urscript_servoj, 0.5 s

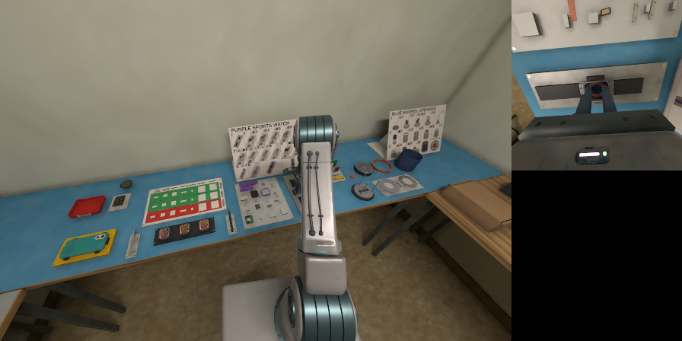R joints 9 52 -12 93 16 36 54, 593 -163 27, 1 0 -100, 99 12 1, 18. Torso joints 581. Base. Camera 5 139 771, 71 -9 -70, -13 -99 0
servoj([0.1539, 0.9108, -0.2074, 1.6208, 0.2866, 0.6353, 0.9356])
rq_move(214)
set_torso([0.581])
set_base([0.000, 0.000, 0.0000])

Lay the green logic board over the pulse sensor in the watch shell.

servoj([0.1477, 0.8796, -0.2156, 1.6277, 0.2811, 0.6591, 0.9401])
set_base([0.000, 0.000, 0.0002])
